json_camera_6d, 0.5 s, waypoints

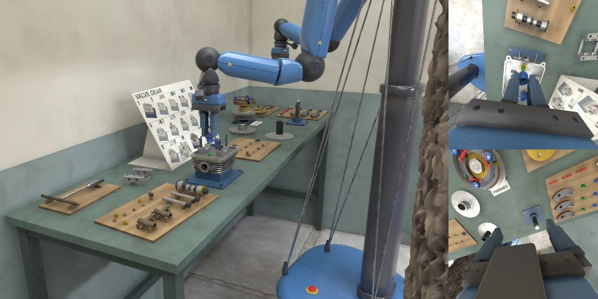R 284 -396 2008, 0 95 30, 60 -24 76, 94. L -46 -53 1232, 1 96 30, -90 -12 41, 21. Base. Camera 484, 0 -95 -30
{"right": {"position": [0.284, -0.396, 2.008], "rotation": [-0.799, -0.174, 0.575, 0.601, -0.240, 0.763], "gripper": 0.094}, "left": {"position": [-0.046, -0.053, 1.232], "rotation": [-0.429, 0.271, -0.862, -0.903, -0.120, 0.412], "gripper": 0.021}, "base": [0.000, 0.000, 0.000]}

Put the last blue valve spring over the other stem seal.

{"right": {"position": [0.284, -0.396, 2.008], "rotation": [-0.799, -0.175, 0.575, 0.601, -0.240, 0.763], "gripper": 0.094}, "left": {"position": [-0.046, -0.049, 1.234], "rotation": [-0.429, 0.270, -0.862, -0.903, -0.122, 0.411], "gripper": 0.000}, "base": [0.000, 0.000, 0.000]}
